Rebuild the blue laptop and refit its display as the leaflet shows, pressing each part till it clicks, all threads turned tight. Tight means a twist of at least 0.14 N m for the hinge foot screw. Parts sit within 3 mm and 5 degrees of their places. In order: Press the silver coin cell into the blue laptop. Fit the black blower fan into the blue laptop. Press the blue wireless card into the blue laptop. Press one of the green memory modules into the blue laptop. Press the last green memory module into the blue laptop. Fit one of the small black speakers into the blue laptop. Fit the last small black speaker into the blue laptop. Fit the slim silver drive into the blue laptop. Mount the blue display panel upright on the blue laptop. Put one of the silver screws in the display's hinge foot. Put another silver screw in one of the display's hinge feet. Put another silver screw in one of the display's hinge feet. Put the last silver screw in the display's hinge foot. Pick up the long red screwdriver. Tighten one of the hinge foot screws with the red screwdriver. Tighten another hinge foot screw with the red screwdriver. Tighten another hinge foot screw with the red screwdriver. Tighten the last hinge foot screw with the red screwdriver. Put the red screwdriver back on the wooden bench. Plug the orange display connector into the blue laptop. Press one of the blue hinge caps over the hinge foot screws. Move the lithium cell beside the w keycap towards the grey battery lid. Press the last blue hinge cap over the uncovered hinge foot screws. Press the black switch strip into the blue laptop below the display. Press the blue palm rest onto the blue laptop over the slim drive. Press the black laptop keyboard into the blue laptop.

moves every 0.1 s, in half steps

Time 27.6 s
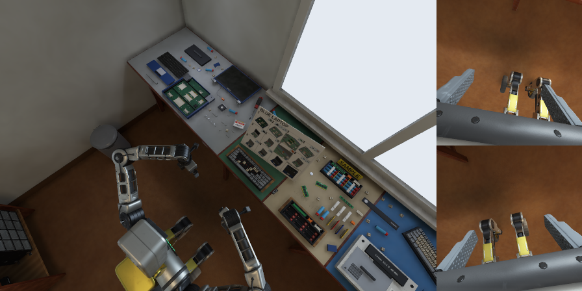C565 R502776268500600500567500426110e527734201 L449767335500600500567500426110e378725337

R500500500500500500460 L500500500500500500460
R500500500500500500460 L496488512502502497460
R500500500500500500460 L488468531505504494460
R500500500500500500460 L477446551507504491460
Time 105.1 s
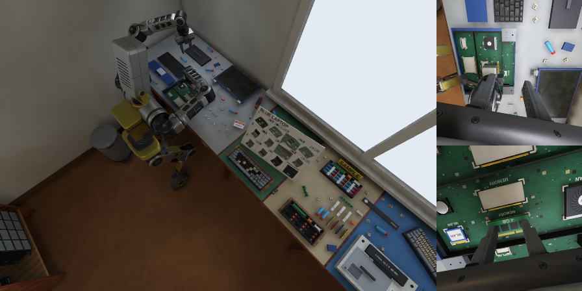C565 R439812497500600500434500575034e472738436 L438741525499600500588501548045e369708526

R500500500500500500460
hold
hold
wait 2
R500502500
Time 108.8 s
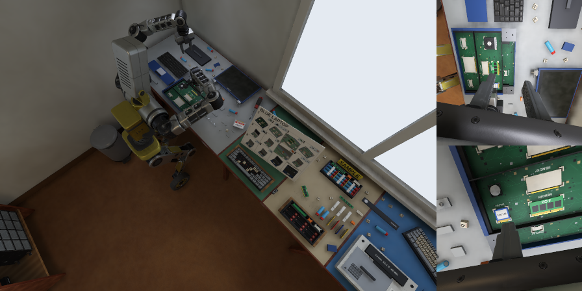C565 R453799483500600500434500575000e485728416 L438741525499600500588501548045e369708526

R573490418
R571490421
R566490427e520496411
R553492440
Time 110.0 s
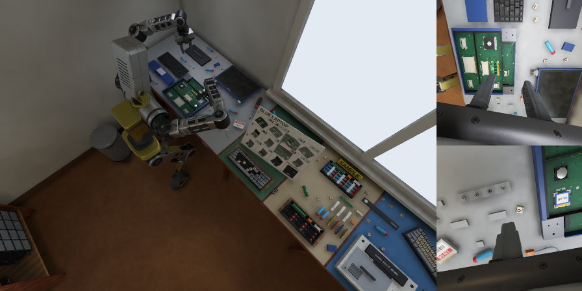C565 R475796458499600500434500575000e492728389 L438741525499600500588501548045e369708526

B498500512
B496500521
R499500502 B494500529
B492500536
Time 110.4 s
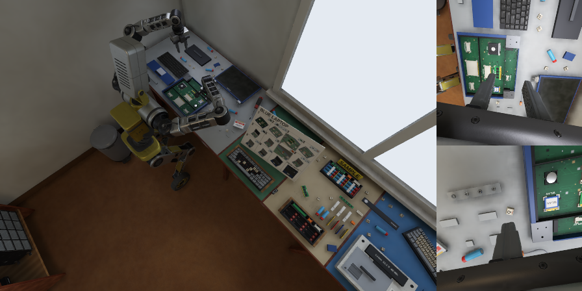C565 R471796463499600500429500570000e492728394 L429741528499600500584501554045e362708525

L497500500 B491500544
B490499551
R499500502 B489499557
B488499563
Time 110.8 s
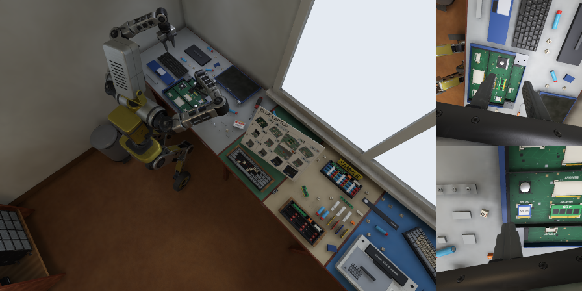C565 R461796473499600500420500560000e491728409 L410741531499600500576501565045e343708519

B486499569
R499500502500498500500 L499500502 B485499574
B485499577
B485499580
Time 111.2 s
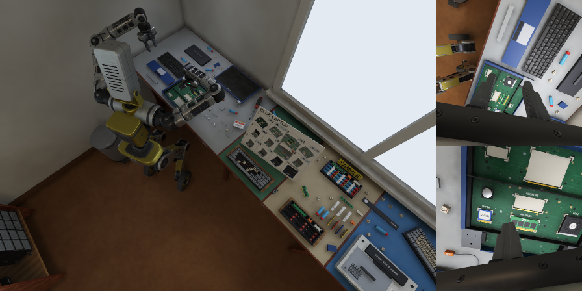C565 R439796488500600499407500538000e486728431 L376741532500600500558500582045e318708505

L500500500 B484499582
B483499583
B483499584
B484499584
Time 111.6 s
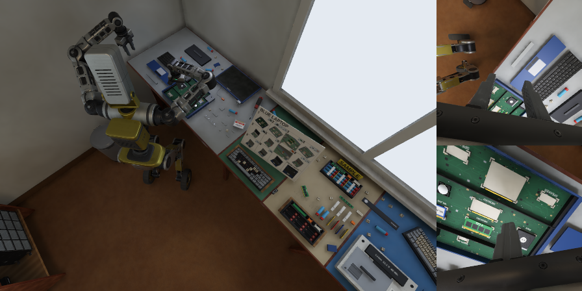C565 R415796497500600499401500513000e474728452 L343741523500600500536500593045e293708483

B484498582
B484498579
B485499577
B486499573
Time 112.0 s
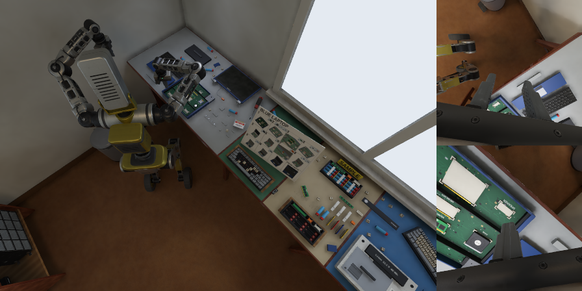C565 R390796499500600499401500490000e458728470 L314741508500600500513500599045e275708457

R500500500 B487499568
B487499563
B489500557
B490500551
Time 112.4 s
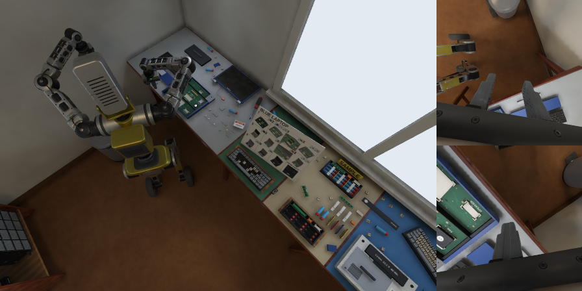C565 R372796497500600499404500472000e443728482 L295741492500600500494500600045e265708433

B492500543
R503500500 L502500501 B493500536
B494500528
B496500520
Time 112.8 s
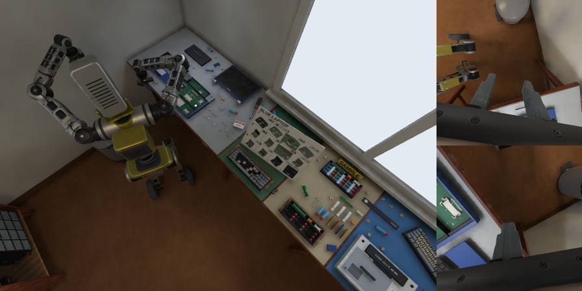C565 R362796495500600499407500463000e433728487 L286741483500600500485500599045e261708419

L503500500 B498500511
R502500501500502500500 B499500504
L502500501 B496500500
B492500499
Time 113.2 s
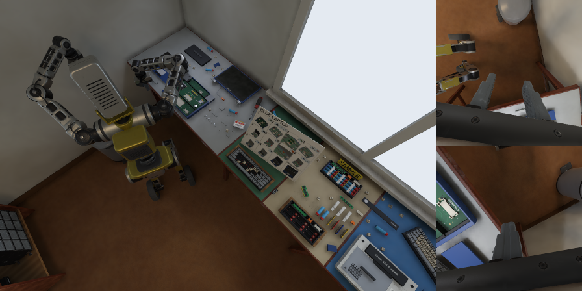C565 R361796493500600499408500462000e431728487 L285741480500600499483501599045e261708416

B486500500
R500500500 L500500500 B481500500
B476500500
B472500500
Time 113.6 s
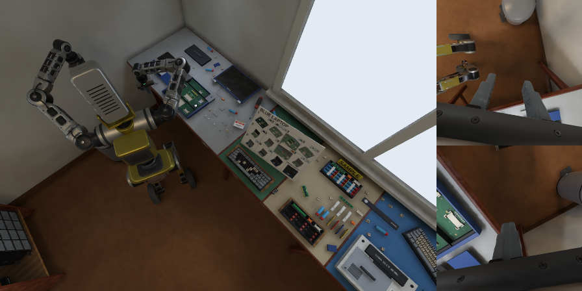C565 R364796485500600499408500462000e434728480 L289741472500600499483501599045e264708409

B467500501
B463500501
B459500500
B455500500
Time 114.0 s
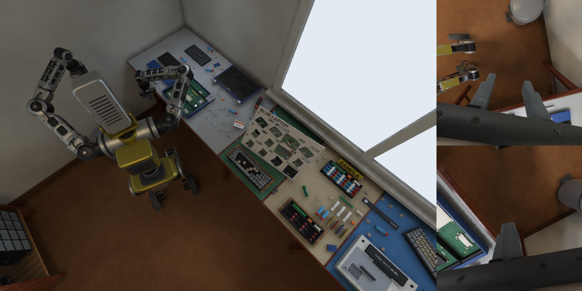C565 R371796470500600499408500462000e440728466 L295741457500600499483501599045e270708395

B450500500
B446500501
B443500501
B440500500
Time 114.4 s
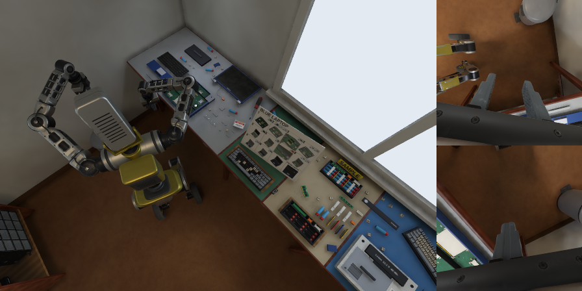C565 R379796448500600499408500462000e449728445 L304741435500600499483501599045e279708374

B437500500
B435500500
B432500501
B430500501
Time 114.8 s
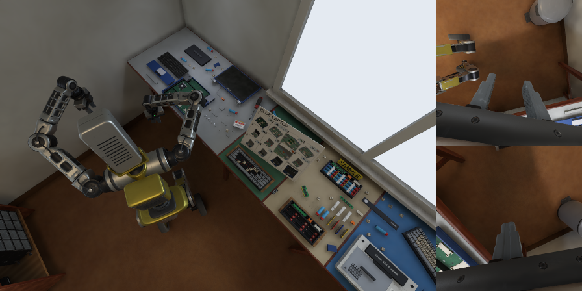C565 R389796426500600499408500462000e460728419 L313741412500600499483501599045e290708348

B428500501
B427500500
B426500500
B425500500
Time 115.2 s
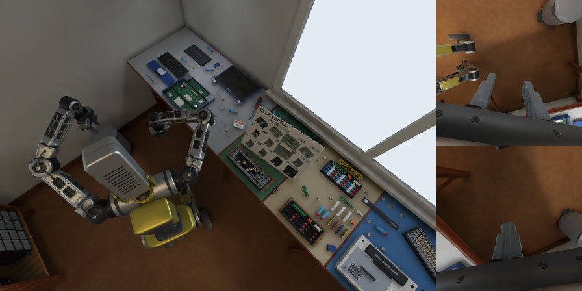C565 R403796393500600499408500461000e472728390 L327741379500600499483501598045e302708319

B424500501
B424499501
B424499501
B424500500
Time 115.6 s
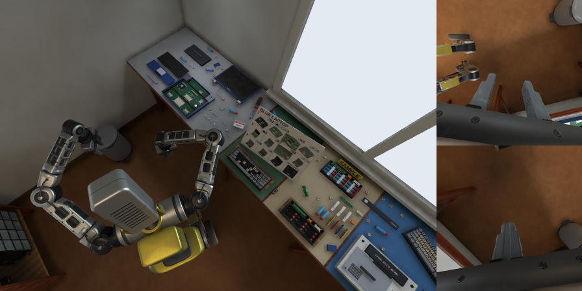C565 R414796367500600499408500461000e485728361 L338741353500600499482501598045e315708289

B425501500
B427500501
B429500501
B430500500
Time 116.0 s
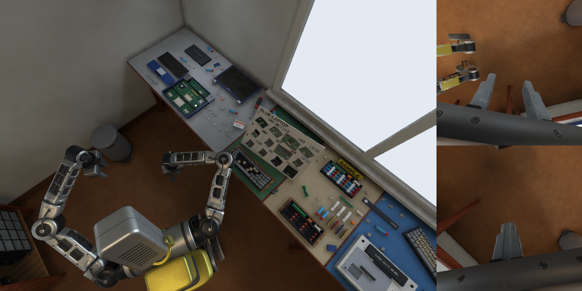C565 R428796334500600499408500461000e497728332 L352741320500600499482501598045e327708259

B432500500
B435500501
B438500501
B440500500
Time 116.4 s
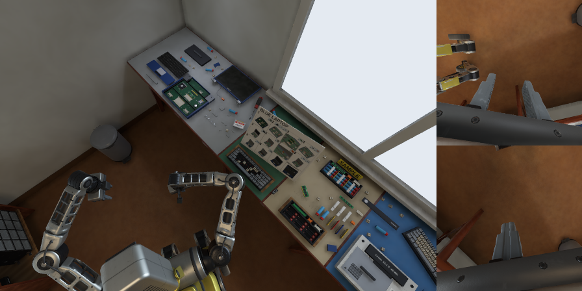C565 R438796309500600499408500461000e508728306 L363741294500600499482501598045e338708233

B443500500
B447500500
B451500501
B455500501
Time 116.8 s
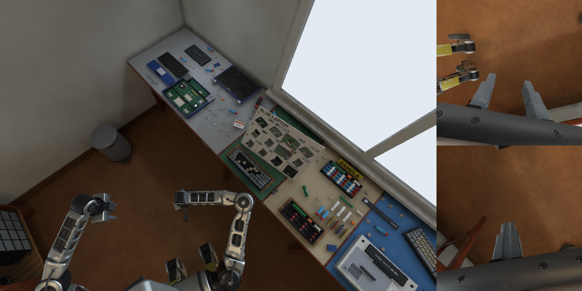C565 R447796288500600499408500461000e517728284 L372741274500600499482500598045e348708212

B459500500
B463500500
B468500500
B472500500
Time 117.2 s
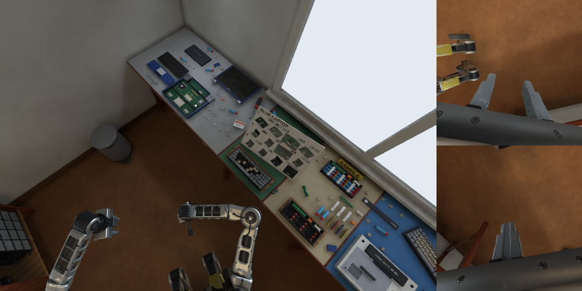C565 R453796274500600500408500461000e523728269 L378741260500600500482500598045e354708197

B477500500
B482500500
B487500500
B492500500
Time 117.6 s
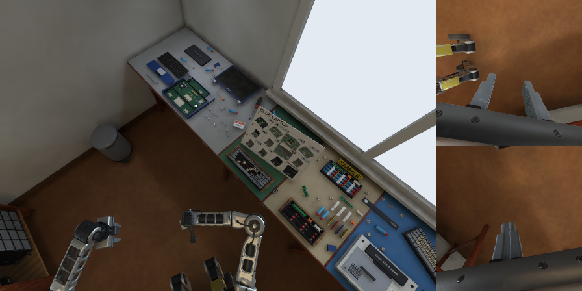C565 R456796267500600499408500461000e527728262 L380741253500600500482500598045e357708189

hold
hold
hold
B500500498
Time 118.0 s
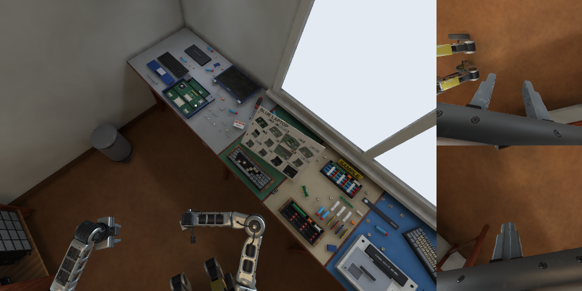C565 R456796267500600499408500461000e527728261 L381741253500600499482501598045e358708189

B502500494
B506500487
B510500480
B513500473
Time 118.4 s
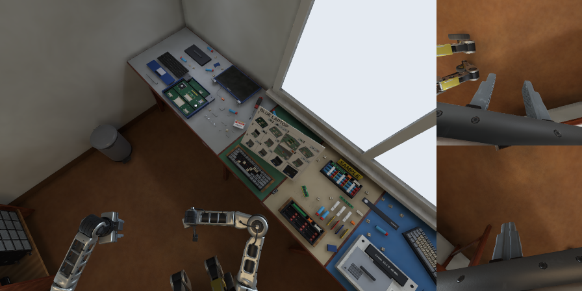C565 R459796269500600499407500464000e530728261 L383741258500600500486500599045e358708194

L502500501 B517499467
R502500501 B520499460
B523499454
B525499448
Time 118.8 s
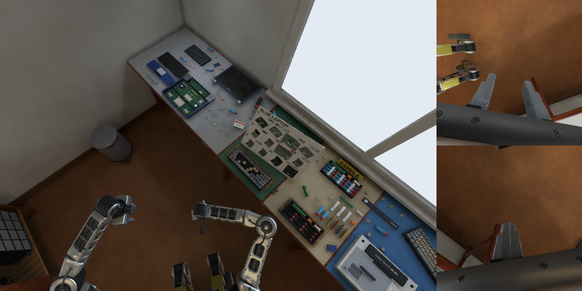C565 R469796277500600499403500475000e539728260 L393741274500600499497501600045e360708214

R501500498 B528499443
L502500501 B531498437
B533498433
B535498429
